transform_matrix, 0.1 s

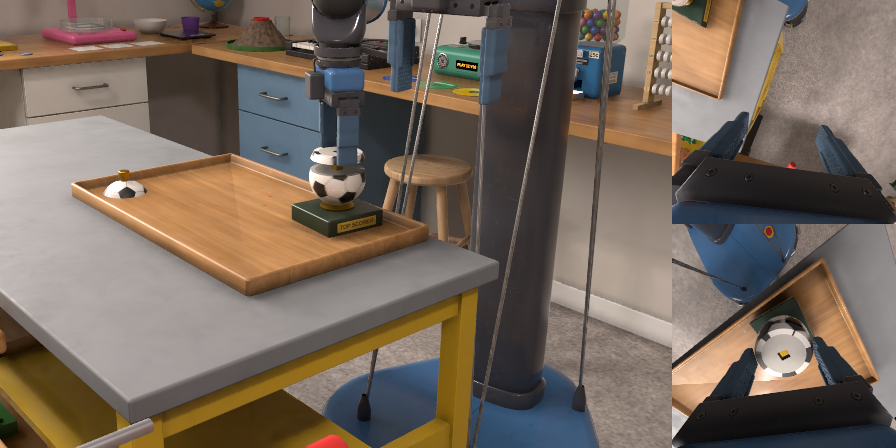R 382 -60 122, 0 0 -100, 59 81 0, 79. L 576 223 276, 0 0 -100, 0 100 0, 94. Base. Camera 1324 651 426, -75 -57 -34, -61 79 1
right matrix: -0.807 0.590 -0.003 0.382 0.590 0.807 0.004 -0.060 0.005 0.001 -1.000 0.122; gripper: 0.079
left matrix: -1.000 0.000 0.000 0.576 0.000 1.000 0.000 0.223 0.000 0.000 -1.000 0.276; gripper: 0.094
base: 0.000 0.000 0.000

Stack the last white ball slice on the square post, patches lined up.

right matrix: -0.808 0.590 -0.003 0.382 0.590 0.808 0.004 -0.060 0.005 0.002 -1.000 0.116; gripper: 0.078
base: 0.000 0.000 0.001
